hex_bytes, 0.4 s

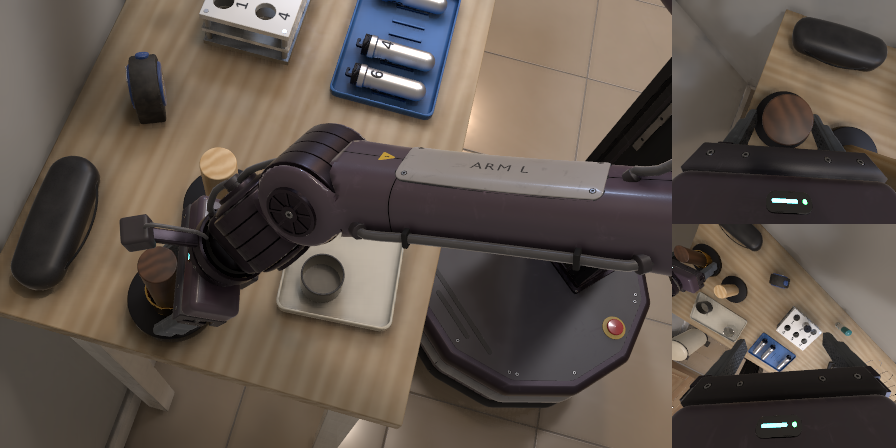R -107 415 533, 0 100 0, -50 0 87, 110. L -122 712 226, -50 87 -1, 0 1 100, 76. Camera 756, 7 92 39, 100 -7 0

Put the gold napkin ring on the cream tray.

8008008008008008000007F17FA7EE800800800AC3
